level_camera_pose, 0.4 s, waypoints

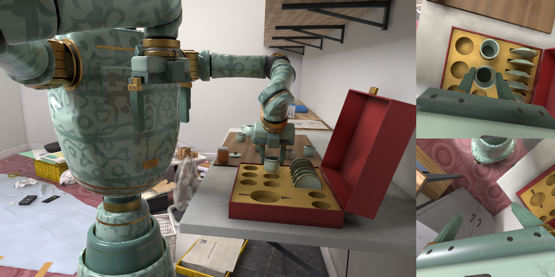R -88 102 591, 0 100 0, 63 0 78, 110. L 195 269 873, 8 91 40, 98 -1 -19, 45. Base. Camera 362, 0 23 97, 100 -1 0
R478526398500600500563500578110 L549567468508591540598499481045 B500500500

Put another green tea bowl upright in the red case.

R478525398 L549568468508592539598499481035
